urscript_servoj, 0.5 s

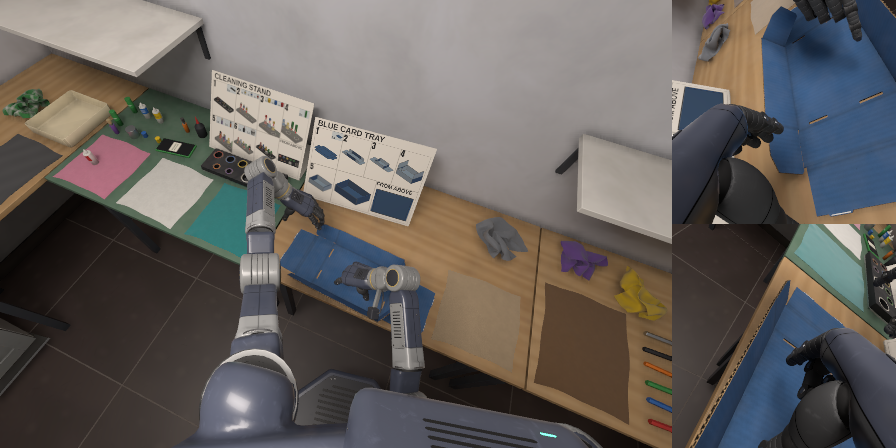R joints -67 30 52 84 9 -84 -60, 421 97 67, 0 0 -100, 26 96 0, 63, tips 15 -6 125, 15 100 126, 6 44 75, -10 40 66, -22 39 60. L joints 23 65 -8 22 42 -99 -108, 593 299 112, 0 0 -100, 1 100 0, 96, tips 15 12 123, 21 -106 124, 4 -106 125, -12 -107 122, -27 -101 104. Torso joints 600. Base. Camera 96 121 1004, 50 7 -86, 21 -98 5
servoj([-1.1632, 0.5166, 0.9025, 1.4680, 0.1492, -1.4587, -1.0389]) # right
rq_move(88) # right
set_thumb([0.015, -0.006, 0.125]) # right
set_index([0.015, 0.100, 0.126]) # right
set_middle([0.006, 0.044, 0.075]) # right
set_ring([-0.010, 0.040, 0.066]) # right
set_little([-0.022, 0.039, 0.060]) # right
servoj([0.3933, 1.1339, -0.1399, 0.3920, 0.7392, -1.7362, -1.8829]) # left
rq_move(0) # left
set_thumb([0.015, 0.012, 0.123]) # left
set_index([0.021, -0.106, 0.124]) # left
set_middle([0.004, -0.106, 0.125]) # left
set_ring([-0.012, -0.107, 0.122]) # left
set_little([-0.027, -0.101, 0.104]) # left
set_torso([0.600])
set_base([0.000, 0.000, 0.0000])

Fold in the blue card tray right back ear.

servoj([-1.2038, 0.4380, 0.9110, 1.3894, 0.2074, -1.3126, -1.0453]) # right
set_middle([0.005, 0.044, 0.075]) # right
set_little([-0.021, 0.039, 0.060]) # right
servoj([0.3932, 1.1323, -0.1402, 0.3937, 0.7391, -1.7358, -1.8827]) # left
set_middle([0.004, -0.105, 0.125]) # left
set_little([-0.028, -0.104, 0.102]) # left
